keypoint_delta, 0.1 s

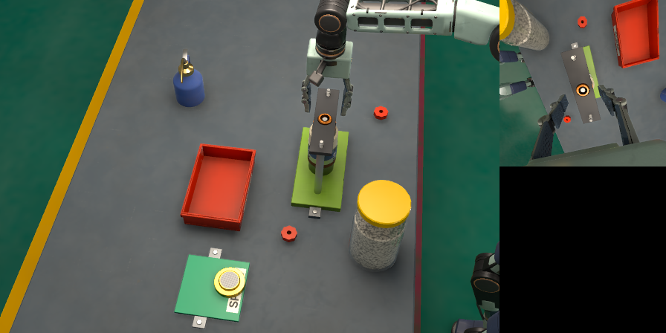R 136 1155 1027, 1 100 0, -99 1 17, 73. Camera 1416, -3 80 59, 100 4 0

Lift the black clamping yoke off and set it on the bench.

R501502501499500499499500499
